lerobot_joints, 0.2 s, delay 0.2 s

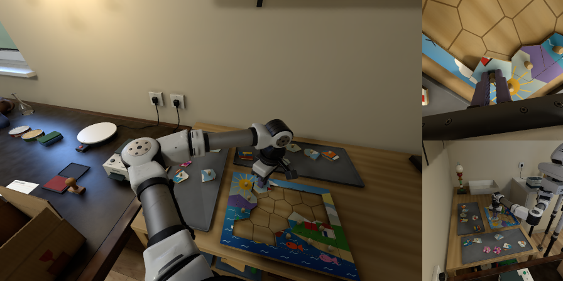R joints -45 94 86 116 85 92 56, 666 -101 57, 0 0 -100, -79 61 0, 11. Torso joints 557. Base. Camera 254 15 560, 77 14 -62, 18 -98 0
{"j1.pos": -45.1, "j2.pos": 93.5, "j3.pos": 85.6, "j4.pos": 116.5, "j5.pos": 85.0, "j6.pos": 92.3, "j7.pos": 56.3, "grip.pos": 10, "t1.pos": 556.9, "forward.pos": 0.0, "left.pos": 0.0, "turn_left.pos": 0.0}

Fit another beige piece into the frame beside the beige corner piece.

{"j1.pos": -45.3, "j2.pos": 92.8, "j3.pos": 86.6, "j4.pos": 117.0, "j5.pos": 85.8, "j6.pos": 91.8, "j7.pos": 57.3, "grip.pos": 0, "t1.pos": 556.9, "forward.pos": -0.1, "left.pos": -0.1, "turn_left.pos": 0.0}
